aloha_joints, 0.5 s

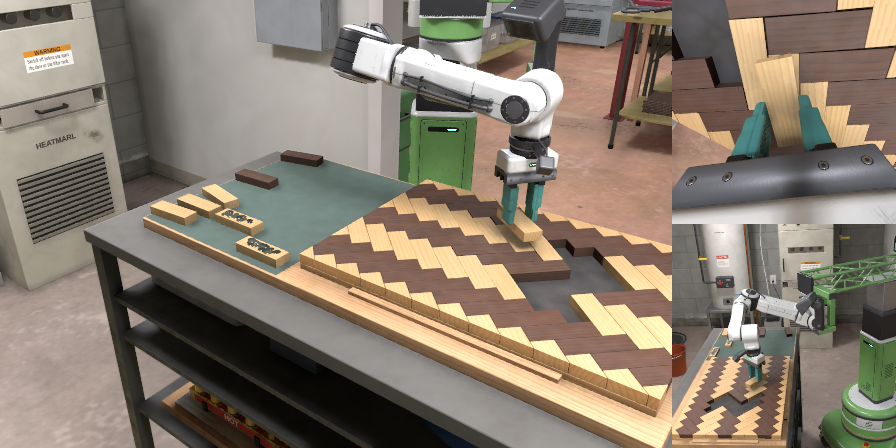R joints 35 109 -95 102 -72 82 43, 751 139 103, -1 0 -100, 37 -93 0, 34. Torso joints 324. Base. Camera 1833 -21 618, -88 -15 -45, -16 99 -2
[0.605, 1.909, -1.660, 1.778, -1.250, 1.426, 0.751, 0.37, 0.324, 0.000, 0.000, 0.000]

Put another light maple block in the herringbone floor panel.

[0.347, 1.870, -1.738, 1.498, -1.254, 1.431, 0.835, 0.27, 0.324, 0.000, 0.000, 0.000]
